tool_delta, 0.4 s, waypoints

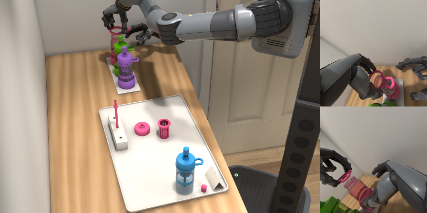R -119 1084 1778, -77 25 -58, -60 0 80, 76, tips 17 1 124, 28 93 125, 6 93 125, -13 40 67. L -185 1003 1729, 0 100 -1, 80 -1 -60, 54, tips 16 -10 123, 27 -80 125, 6 -81 124, -13 -42 57. Camera 1183, 0 64 77, 100 0 0

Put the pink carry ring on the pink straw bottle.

R501499501500500500501t500500500i500500500m500500500r500500500 L498500511501500500485t501490500i500504500m500506499r500500500
